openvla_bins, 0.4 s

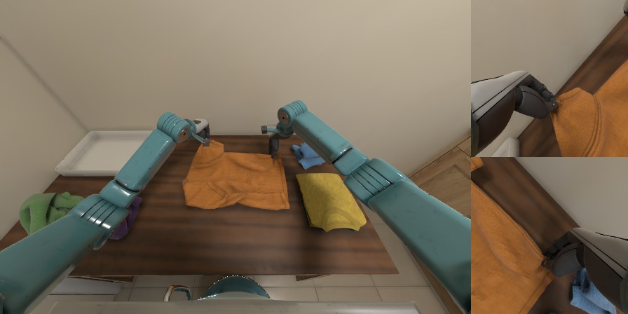R 162 -3 670, 0 91 42, 0 -42 91, 0, tips 17 44 122, 22 57 125, 4 53 124. L -125 -70 656, 5 50 86, -21 85 -48, 0, tips 20 -45 122, 21 -55 126, 5 -47 122. Base. Head 0 49. Camera 1353, 0 -66 -75

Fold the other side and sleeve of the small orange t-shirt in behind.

128 129 137 113 128 128 0 128 128 128 128 128 128 128 128 128 126 130 167 143 130 126 0 128 128 128 128 128 128 128 128 128 128 128 128 128 128
